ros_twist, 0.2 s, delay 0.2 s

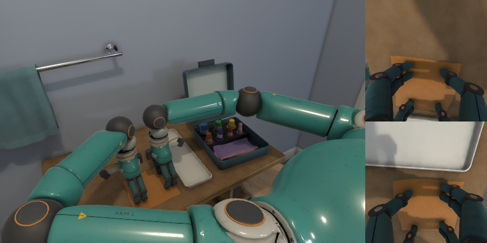R 479 186 17, -1 0 -100, -100 4 1, 54, tips 0 -36 145, 12 35 146, -12 35 146. L 482 290 17, -1 0 -100, 100 -4 -1, 54, tips 0 36 145, 12 -35 147, -12 -35 146. Camera -40 427 593, 71 -45 -54, -56 -83 -5

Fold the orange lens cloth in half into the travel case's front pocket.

right_twist: {linear: {x: -0.012, y: 0.001, z: -0.001}, angular: {x: 0.00, y: 0.00, z: 0.00}}
right_gripper: {position: 0.056}
right_thumb: {thumb_x: 0.000, thumb_y: 0.000, thumb_z: 0.000}
right_index: {index_x: 0.000, index_y: 0.000, index_z: 0.000}
right_middle: {middle_x: 0.000, middle_y: 0.000, middle_z: 0.000}
left_twist: {linear: {x: -0.014, y: 0.000, z: 0.001}, angular: {x: 0.00, y: 0.00, z: 0.00}}
left_gripper: {position: 0.052}
left_thumb: {thumb_x: 0.000, thumb_y: 0.000, thumb_z: 0.000}
left_index: {index_x: 0.000, index_y: 0.007, index_z: -0.002}
left_middle: {middle_x: 0.000, middle_y: 0.006, middle_z: -0.003}
